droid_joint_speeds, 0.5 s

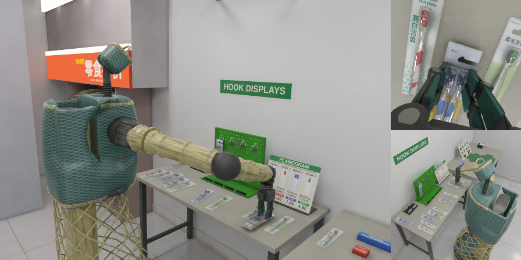R joints 74 74 86 94 83 70 17, 680 -577 35, 1 0 -100, 9 -100 0, 34. Torso joints 695. Base. Camera -499 -1481 798, 59 78 -21, 80 -60 2

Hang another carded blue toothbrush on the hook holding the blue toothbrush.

[0.09, 0.09, 0.11, 0.45, -0.31, -0.25, 0.44, 0.72, 0.001, 0.000, 0.000, 0.000]
